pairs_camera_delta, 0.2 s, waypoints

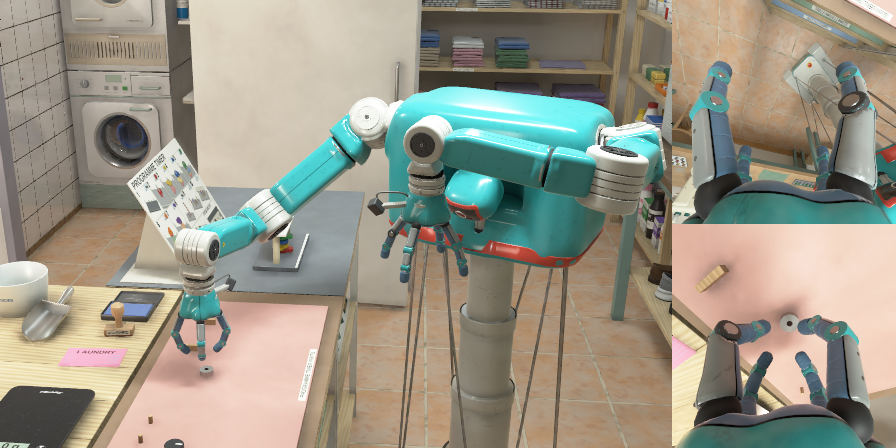R -267 245 1691, -2 94 35, 16 35 -92, 43, tips 0 -28 123, 29 0 123, 0 29 123, -28 0 123. L 149 63 1449, 0 93 36, -86 -18 47, 126, tips 0 73 123, 73 0 123, 0 -73 123, -73 0 123. Base. Camera 902, 0 -93 -35

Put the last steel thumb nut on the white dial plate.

R: position x=+9 y=+38 z=+13 rotation rx=+0.4 ry=-2.7 rz=-1.5 grip=+1 thumb thumb_x=+0 thumb_y=+1 thumb_z=+0 index index_x=-1 index_y=+0 index_z=+0 middle middle_x=+0 middle_y=+0 middle_z=+0 ring ring_x=+1 ring_y=+0 ring_z=+0 | L: position x=+0 y=+0 z=+0 | base forward=-1 left=+0 turn_left=+0.0
